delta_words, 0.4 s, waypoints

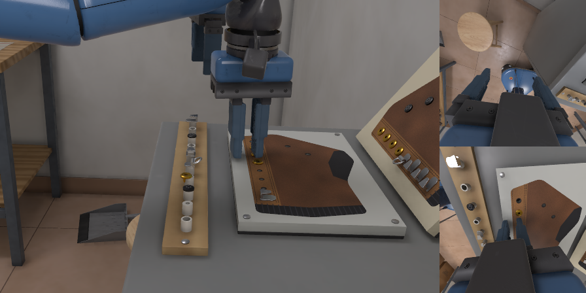R 49 252 614, 2 100 1, 99 -2 16, 17. L -17 215 931, 0 100 0, 24 0 -97, 94. Base. Camera 266, 2 38 92, 100 -5 0

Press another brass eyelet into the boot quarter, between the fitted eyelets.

R right 0 tipleft 1 open 1 L right 4 down 2 away 1 tipaway 0 B500500500
